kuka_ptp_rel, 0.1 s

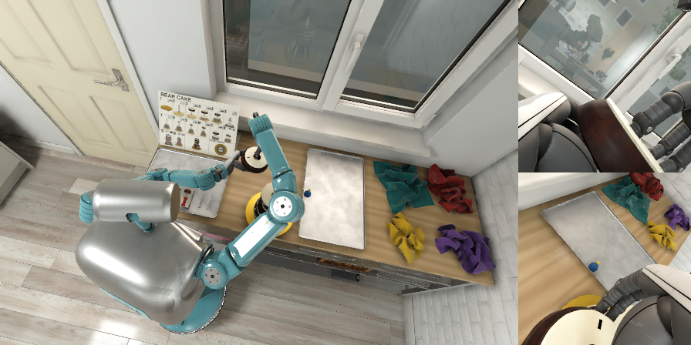R joints 138 29 -109 80 107 -104 113, 533 -198 350, -13 33 -93, 34 -87 -35, 48, tips 15 15 124, 23 78 126, 6 79 125. L joints 61 -1 -61 109 -11 -66 136, 524 -171 323, 37 -93 -8, -93 -37 0, 38, tips 14 -11 124, 15 -83 125, 6 -44 72. Torso joints 258. Base. Camera -27 -366 1263, 47 15 -87, 42 -91 7

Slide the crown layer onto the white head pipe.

R: PTP_REL {A1 1.53, A2 3.00, A3 -1.38, A4 3.27, A5 0.57, A6 -0.45, A7 3.66}
L: PTP_REL {A1 1.12, A2 -0.37, A3 -1.18, A4 -1.72, A5 2.55, A6 3.77, A7 -0.09}
L: GRIP(37.2)
SET_torso({t1 -0.8})
